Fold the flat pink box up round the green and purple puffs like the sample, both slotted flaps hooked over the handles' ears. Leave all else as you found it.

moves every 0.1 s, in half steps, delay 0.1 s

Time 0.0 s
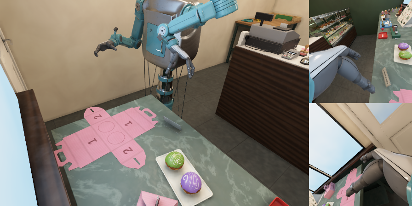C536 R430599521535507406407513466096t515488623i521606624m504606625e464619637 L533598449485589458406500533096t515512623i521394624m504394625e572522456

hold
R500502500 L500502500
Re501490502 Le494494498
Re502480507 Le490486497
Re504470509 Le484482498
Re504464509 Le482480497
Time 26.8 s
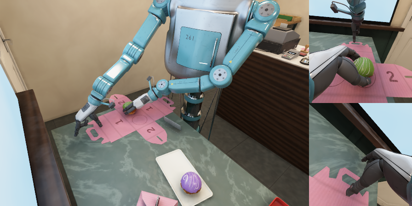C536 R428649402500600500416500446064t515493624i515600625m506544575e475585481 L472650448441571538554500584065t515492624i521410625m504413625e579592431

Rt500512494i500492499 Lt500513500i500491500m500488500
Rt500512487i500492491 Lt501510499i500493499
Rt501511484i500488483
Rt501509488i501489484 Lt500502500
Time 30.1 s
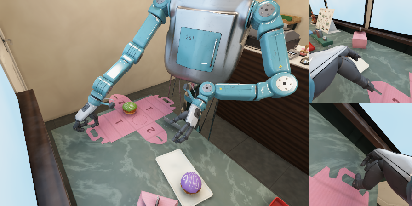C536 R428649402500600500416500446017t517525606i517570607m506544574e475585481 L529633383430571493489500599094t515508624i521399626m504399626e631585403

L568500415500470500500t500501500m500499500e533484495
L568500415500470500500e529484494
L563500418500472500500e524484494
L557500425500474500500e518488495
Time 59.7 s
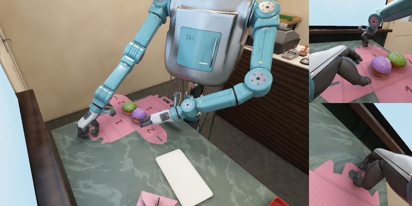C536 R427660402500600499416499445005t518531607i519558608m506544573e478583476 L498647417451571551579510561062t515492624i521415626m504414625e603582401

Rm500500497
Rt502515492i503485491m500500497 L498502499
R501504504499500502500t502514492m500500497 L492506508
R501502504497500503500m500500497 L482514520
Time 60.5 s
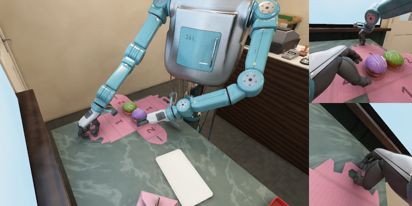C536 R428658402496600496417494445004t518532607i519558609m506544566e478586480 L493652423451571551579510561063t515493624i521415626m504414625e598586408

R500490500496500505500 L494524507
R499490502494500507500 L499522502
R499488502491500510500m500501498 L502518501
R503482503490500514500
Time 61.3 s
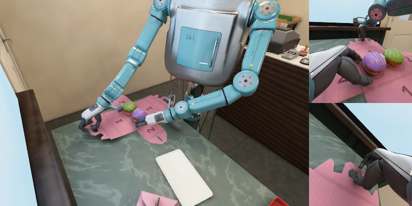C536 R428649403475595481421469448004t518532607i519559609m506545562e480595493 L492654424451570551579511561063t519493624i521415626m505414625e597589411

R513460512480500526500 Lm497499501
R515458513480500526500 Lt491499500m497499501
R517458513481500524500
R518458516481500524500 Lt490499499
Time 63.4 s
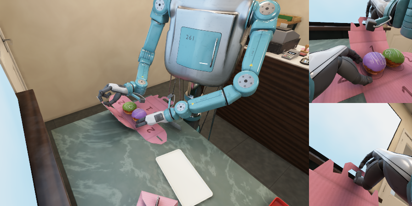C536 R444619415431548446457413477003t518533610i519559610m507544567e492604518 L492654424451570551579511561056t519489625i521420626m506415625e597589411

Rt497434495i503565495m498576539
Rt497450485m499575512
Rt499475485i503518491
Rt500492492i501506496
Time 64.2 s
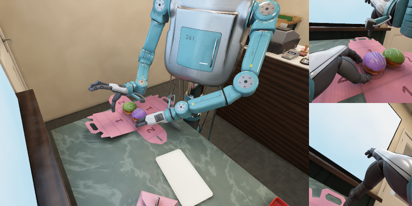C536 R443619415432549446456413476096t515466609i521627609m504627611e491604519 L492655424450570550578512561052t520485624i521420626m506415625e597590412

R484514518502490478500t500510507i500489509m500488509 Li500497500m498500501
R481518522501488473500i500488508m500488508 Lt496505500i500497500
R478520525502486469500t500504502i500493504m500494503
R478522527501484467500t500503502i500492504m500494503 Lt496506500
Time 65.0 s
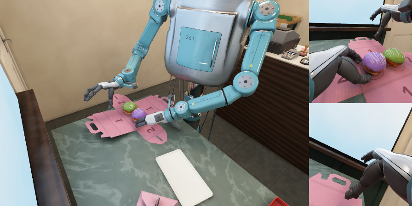C536 R437628425470572437431438463096t515484621i521607623m504609624e478596536 L491655424450570550578512561055t520486624i521415626m506415625e597590412

R476524526503484466500t500502501i500499500m501500500
R476524526502484465500t500510503i500495501m500498500
R476524526502484465500t500520505i499489503m500495501
R476524526503484466500t500521504i500487503m500493501
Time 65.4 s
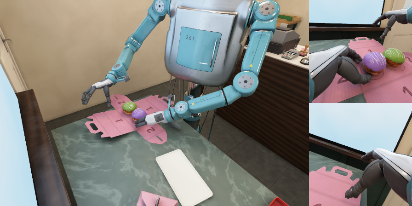C536 R433633430496577436423457453096t515489622i521603624m504607624e467586541 L491655424450570550578512561056t520486624i521415626m506415625e597590412

R475526528503484466500t500494499i500506498m500502500
R476526526502484465500
R476526526502484465500
R476526526503484466500i500504499
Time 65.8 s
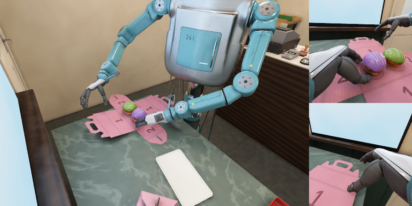C536 R430638436523575438421478443096t515490623i521605624m504607625e456574540 L491655424450570550578512561056t520486624i521415626m506415625e597590412

R476530526503484466500
R479538521502486469500
R492552508502490478500 Lm498499501
R507558491501494488500
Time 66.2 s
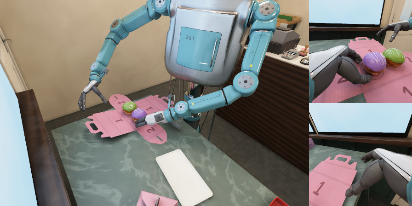C536 R426645441546568443424497435096t515486622i521607623m504607624e451571531 L491655424450570550578512561056t520486624i521415626m506415625e597590412

R519548476502496494500
R525528470
R528502468
R525480476
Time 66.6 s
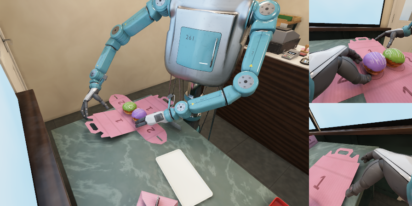C536 R430652436550566445426500433096t515486622i521607623m504607624e453575525 L491655424450570550578512561056t520486624i521415626m506415625e597590412

R522460489
R524444505
R534430520
R547422532i501500500
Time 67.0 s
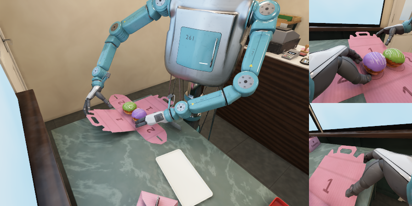C536 R435643435550567445425500433096t515486622i521607623m504607624e450567533 L491655424450570550578512561056t520486624i521415626m506415625e597590412

R558420539
R561426540
R561440540
R561452540
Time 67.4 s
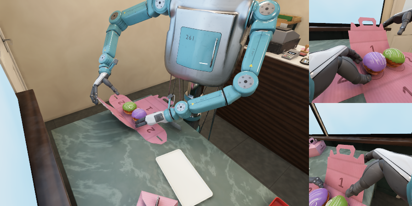C536 R447627444549567445425500434096t515486622i521608623m504607624e450557549 L491655424450570550578512561056t520486624i521415626m506415625e597590412

R561464542i501499501
R561476542e523482550
R560484544e526486547
R567494550e539500553
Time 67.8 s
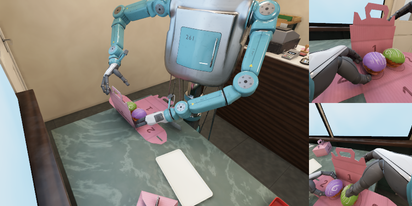C536 R460620453549567445426500433096t515486622i522608623m504607624e455553559 L491655424450570550578512561056t520486624i521415626m506415625e597590412

R577508559e554512561
R576530561i500498500e568530561
R569552557m500498501e577544553
R543566554i499501499m500496501e575544542
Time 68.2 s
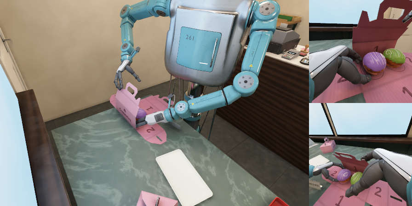C536 R475623465549567444425499433096t515486622i522605624m504611624e468558572 L492654424450570550578512561056t519486624i521415626m506415625e597590412

R514568554500500500500i499502500m500495502e569536534
R500558560495498505500m499494501
R504546566486496513500
R521540558478494519500m499499500
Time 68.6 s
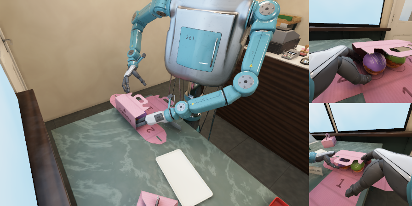C536 R479635477548566443426495433096t515486622i521608623m504606625e488567580 L491655424450570551578512561057t519487624i521415626m506416625e597590412

R538542544475494524500m500501500
R545544531472494525500m500502500
R548546528473494523500
R545550519476496520500
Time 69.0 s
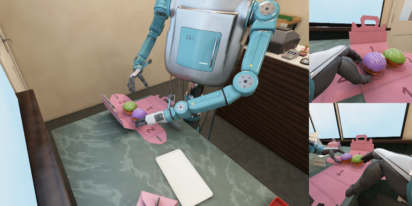C536 R487644486540562432432470433096t515486622i521607624m504607625e517579577 L491655424450570551578512561057t519487624i521415626m506415625e597589412

R540556505483496516500
R533550484489496509500
R527538470
R524522465
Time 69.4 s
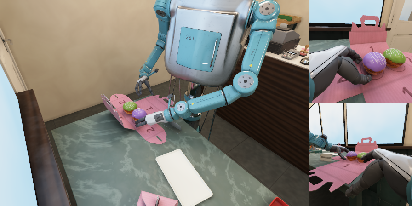C536 R495654485535557426438455436096t515486622i521607624m504607625e525588568 L491655424450570551578512561057t519487624i521415626m506415625e597589412

R522508467e502506492
R515502477e496500499
hold
hold
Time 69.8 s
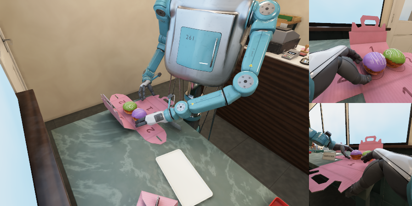C536 R499656480535557426438456436096t515486622i521607624m504607625e525589567 L491655424450570551578512561057t519487624i521415626m506415625e597589412

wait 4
Rt500501501
hold
hold
hold
R498482491500502500500t500501500i500501499m500502499
R497462487501506498500t500494497i500508496m500507496
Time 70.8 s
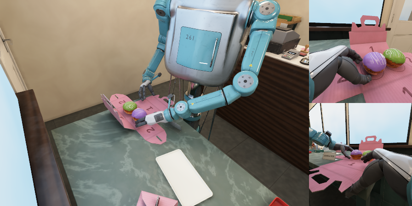C536 R499656480535558426438456436096t515485622i521607624m504607625e525588567 L491655424450570551578512561057t519487624i521415626m506415625e597589412

R496444486502508499500t499490494i500509495m500508495
R491434489503512497500t500490493i500507496
R479424488506516493500t501495495
R467418484507520490500t502500498
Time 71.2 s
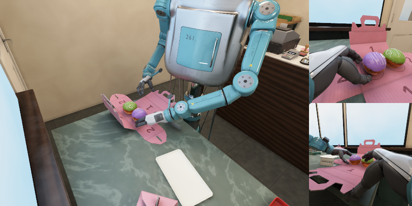C536 R497644477531559425432458439096t513476616i521615619m504615620e526581574 L491655424450570551579512561057t519487624i521415626m506415625e597589412

R452414478508522488500
R440416471510524486500
R428426461511522484500t499501500
R420440453509522484500t504500500
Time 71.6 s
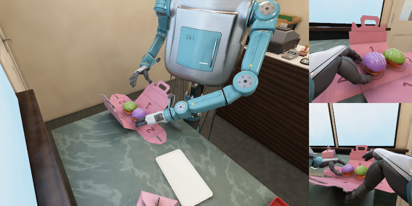C536 R486626472525561425420469448096t514477615i521615619m504616620e514574581 L491655424450570551578512561057t519487624i521415626m506415625e597589412

R413456448508520486500t503500500
R409470445509518490500
R406486442508516494500t504500500e390514455
R407502440507514498500e404518444
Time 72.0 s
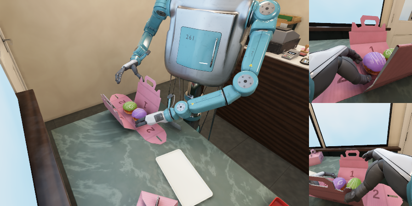C536 R468618461521564426411480458096t516477616i521616619m504616620e490576575 L491655424450570551578512561057t519487624i521415626m506415625e597589412

R414528443505510504500t502500500e434530438
R425552448505506505500t499500500
R446570456505496504500t501500500
R469574464506486500500
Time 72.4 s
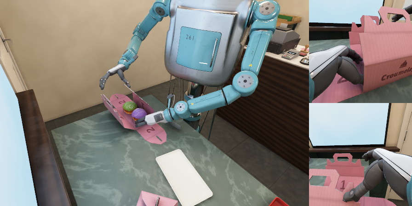C536 R451625450517567427409481462096t518477616i521616619m504616620e479582562 L491654424450570551579512561057t519487624i521415626m506416625e597589412

R487550473504476499500t500501500
R503516482502470499500
R526484505505474495500t498501500
R546466528510482493500t499500500
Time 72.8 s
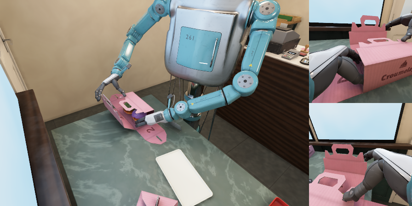C536 R450632445530568433417483446096t519478616i521616619m504616620e467576557 L491655424450570551579512561057t519487624i521415626m506416625e597589412

R561468542511492491500t498500500
R562478545507498491500
R553488540504498493500
R537492529t501500500i501499500
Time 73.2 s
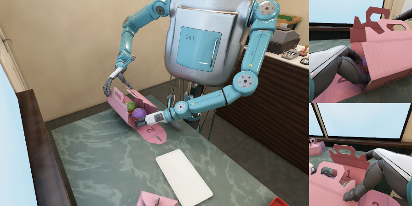C536 R462627454538570440420492441096t518478616i521616619m504616620e467567565 L491655424450570551579512561057t519487624i521415626m506416625e597589412

R521498514502500499500t501500500
R507500504t499501500
Rt497501501i500498501m500499500
Rt497504503i499496502m500497501
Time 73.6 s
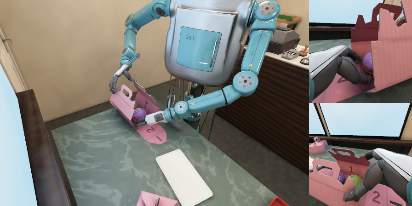C536 R466626457539571441420494441096t518478616i522615619m504616620e469566567 L491655424450570551578512561057t519487624i521415626m506415625e597589412

Rt498507504i499494503m500496501
hold
Rt500504502i500497501m500497501
Rt500499500i500499500
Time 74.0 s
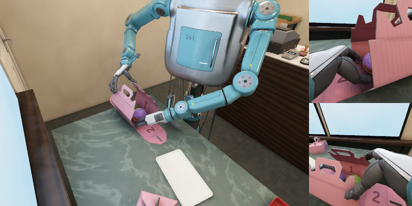C536 R466626457539571441420494441096t516483619i521609622m504613620e469566567 L491655424450570551578512561057t519487624i521415626m506415625e597589412

Rt500497499i500501500
Rt500497499i500502500m500500501
hold
Rt499499500
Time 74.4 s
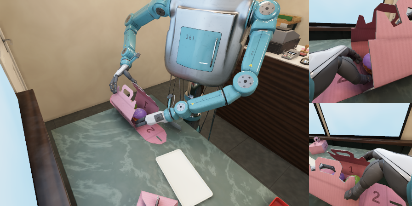C536 R466626457539571441420494441096t517481619i521610621m504613621e469566567 L491655424450570551578512561057t519487624i521415626m506415625e597589412

Rm500498501
hold
hold
hold
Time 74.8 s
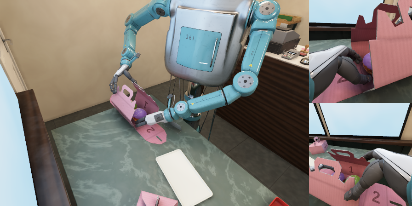C536 R466626457539571441420494441096t516480619i521610622m504613622e469566567 L491655424450570551578512561057t519487624i521415626m506415625e597589412

L504512499
Rt500506502i500496501m500498501 L508496494
Rt501516504i500490503m500494501 L513476485499500496500
Rt501526506i500483505m500490502 L519450468496500493500t497503500
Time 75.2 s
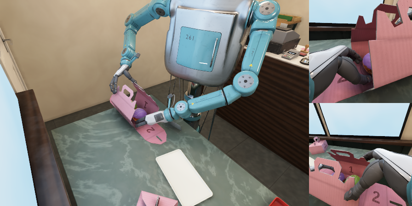C536 R466626457539571441420494441096t517482619i521608622m504612622e469566567 L492654424451571550578511561060t517490624i521415626m504414625e598587408

Rt500525505i500484504m500489502 L526432458493500490500t499502500i500499500
R500502500t500521503i500483504m500488503 L523414463489500487500e498388412
Rt500517503i500484503m500489503 L513400477488500484500e479366421
Rt500514503i499486503 L502392494486500482500
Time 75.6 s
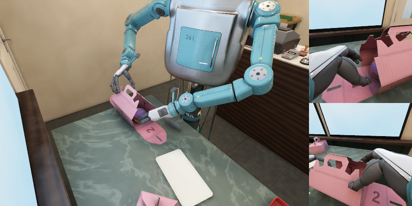C536 R466626457539571441420494441073t517507625i521591627m504599625e469567567 L497638416456578545579509561063t515492624i521414626m504414626e598566391

Rt500518500i499484500m500486500 L490392514486500482500t500502500i500499500m500498500
R502504499t501518498i499483497m500489499 L473402538485502481500
R502506499502500501500 L457416558485502481500t500503500i500498500m500497500e416406518
Rt501513497i500489497m500495499 L446434574486500482500t500503500i500497500e408428539
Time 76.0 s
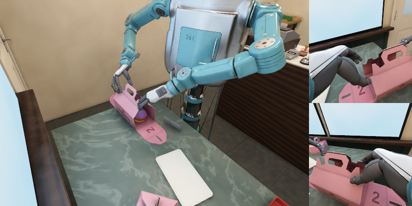C536 R466626457538571441420494441045t517521626i520578627m504585625e469567567 L494617420467587537580505560065t515493624i521413626m504413626e585541389

Rt501530488i500471491m500475496 L440450581488500484500m500498500
Ri500472492 L440468579487500486500t500503500i500497500m500497500e412472560
R499506502i499477493 L446484572489500487500e430506557
Rt501512494i499489497m500492499 L458494559491500489500t500502500i500498500e452528547
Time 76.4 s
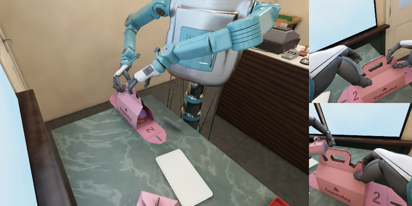C536 R466626457538571441420494441003t518542619i521557622m504563622e469567567 L482608436477593528580502560071t515496624i521410626m504410626e567535400

R500500500t500504499i500496500m500497501 L470502541494500492500e467532536
Rt500500501i500501501m500499501 L483502522e484520520
R500502500502500501500t499497502i500504502m500501501
Ri500501502m500499501
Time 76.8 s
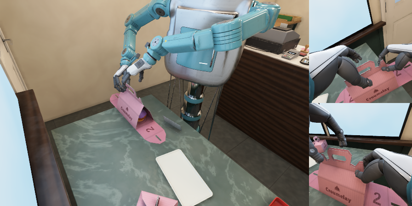C536 R466626457538571441420494441004t518540620i521558623m504562624e469567567 L477608444482595525580500560074t515497624i521409626m504409626e562539406

Rt498498501i500500501 L501502498
Rt499499501i500498500
Rt499498501m500498500
Rt498497501i501500500m500499500
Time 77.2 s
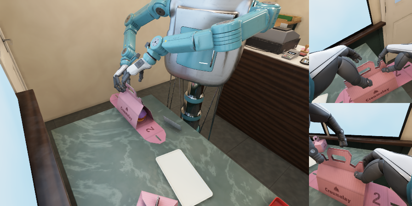C536 R466626457538572441420494441010t517536622i521559625m504563625e468566567 L477608443482595525580500560074t515497624i521409626m504409626e562540405

Rt498497501i500501500
Ri500502500
Rt499498500 L499500498
Rt499499500
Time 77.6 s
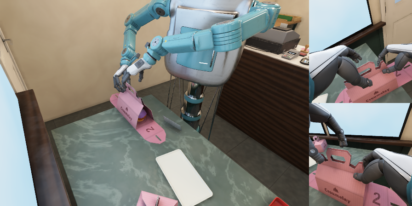C536 R466626457538572441420494441015t517532624i521560625m504564625e468566567 L477608443482595525580500560074t515497624i521409626m504409626e562540405

Rt499499500
hold
hold
hold
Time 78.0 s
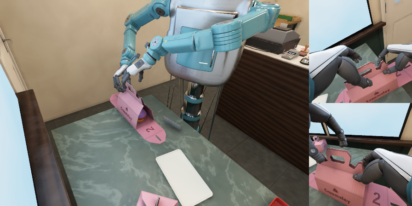C536 R466626457538572441420494441017t517530624i521561625m504564625e468566567 L477608443482595525580500560074t515497624i521409626m504409626e562540405

hold
hold
L494518507500502500500t500494500i500504500m500505500e498524506
L487536511t500488500i500510500m500511500e496552515
L489552511t500488500i500511500m500512500e501570517
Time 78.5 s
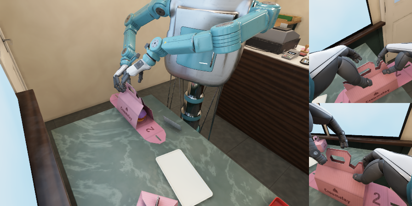C536 R466626457538572441420494441018t517530624i521561625m504564625e468566567 L476612444482595525581500559065t515493624i521413626m504413626e562545407

L492556506t500489500i500510500m500512500e510576517
L498550501t500490500i500511500m500512500e512570516
L500538500t500491500i500510500m500506500e513552512
L500522500t500498500i500506500m500505500e509530507
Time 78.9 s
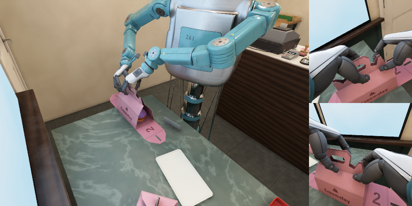C536 R466626457538572441420494441018t517529624i521561625m504564625e468566567 L475622445482595525581500559038t515480624i521426626m504428626e564558410

L500508500t500497500i500504500
Lt500499499i500503499m500502499
Lt500492499i500507499m500504499
Lt500497500i500506500m500505500
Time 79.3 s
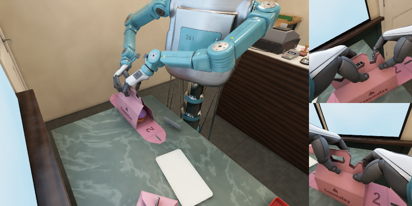C536 R466626457538572441420494441018t517529624i521561625m504564625e468566567 L475623445482595525581500559030t516477624i521432625m504430625e564560410

Lt500497500
Lt500498500i500504500m500504500
Lt500497500i500505500m500505500
Li500505500m500505500
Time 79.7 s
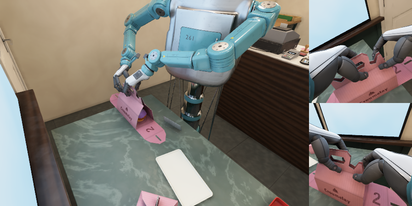C536 R466626457538572441420494441018t517529624i521561625m504564625e468566567 L475623445482595525581500559021t516473624i521438625m504436625e564560410

Lt499497500i500505500m500505500
Lt499497500i500506500m500505500
Lt500496501i500501500m500505500
Lt500496500m500505500
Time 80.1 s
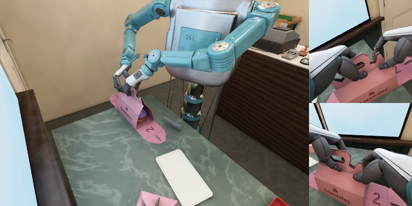C536 R466626457538572441420494441018t517529624i521561625m504564625e468566567 L475623445482595525581500559013t515469624i521442626m504442626e564560410

Lt500496500m500501500
Lt500498499i500503499m500502499
Lt501487496i499510496m501506497
Lt502477491i499517493m501510495
